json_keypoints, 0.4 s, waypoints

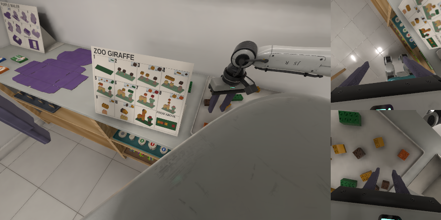R 275 -450 52, 0 -1 -100, 51 86 -1, 46. L 346 138 295, 0 0 -100, 0 -100 0, 128. Base. Head -37 52. Camera 130 -46 499, 49 -37 -78, -60 -80 0
{"right": {"points": [274.8, -449.1, 172.0, 258.1, -478.5, 52.2, 291.8, -421.4, 51.8]}, "left": {"points": [346.1, 138.5, 414.6, 346.0, 64.5, 294.6, 346.0, 212.5, 294.5]}, "base": [0.0, 0.0, 0.000], "head": [-0.648, 0.902]}

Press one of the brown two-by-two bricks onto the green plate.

{"right": {"points": [281.4, -457.5, 172.1, 262.5, -485.6, 52.3, 300.4, -431.2, 51.9]}, "head": [-0.647, 0.901]}
